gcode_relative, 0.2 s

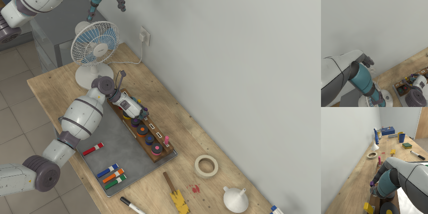R 895 -113 113, 66 -1 -75, -8 -100 -5, 2, tips 21 41 154, 24 72 155, 9 55 83. L 817 92 580, 0 0 -100, -100 0 0, 119, tips 21 14 152, 30 -130 154, 6 -130 154. Base. Camera 283 -814 1371, 44 43 -79, 79 -60 12

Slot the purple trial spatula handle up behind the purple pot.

T1 G91 G1 X0.3 Y-0.2 Z-5.4 A0.0 B0.0 C0.0 S0.0
